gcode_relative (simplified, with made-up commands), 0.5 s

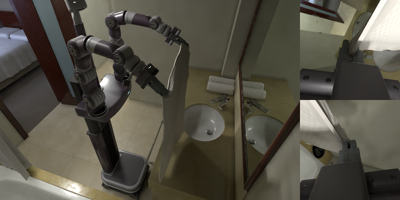R 521 -305 1636, 82 -21 -54, 52 -14 84, 3. L 520 181 1620, 85 -1 -53, -51 -26 -82, 7. Camera 667 -857 2094, -27 71 -65, 95 32 -4

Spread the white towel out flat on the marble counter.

T1 G91 G1 X0.0 Y0.0 Z0.0 A0.0 B0.0 C0.0 S2.9
T2 G91 G1 X0.0 Y0.0 Z0.0 A0.0 B0.0 C0.0 S0.2
